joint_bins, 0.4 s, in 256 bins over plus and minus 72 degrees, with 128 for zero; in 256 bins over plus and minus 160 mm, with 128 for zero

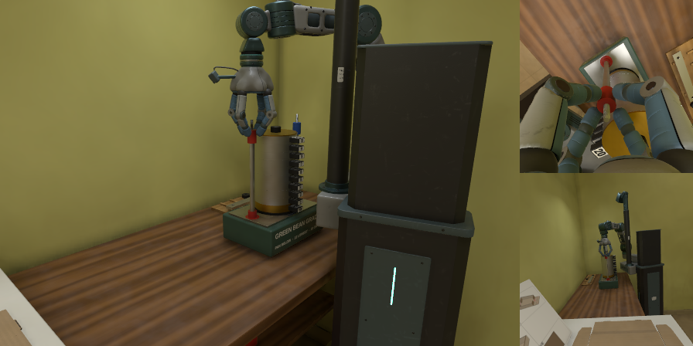R joints -28 -103 22 76 1 83 133, -65 396 338, 0 0 -100, 100 -6 0, 29, tips 0 -22 156, 24 0 157, 0 26 158, -23 0 157. Torso joints 578. Base. Camera -922 -41 478, 87 42 -26, 43 -90 0

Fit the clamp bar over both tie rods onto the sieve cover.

107 148 114 149 128 121 129 47 128 126 129 128 128 128 128 127 128 127 128 129 132 128 128 128
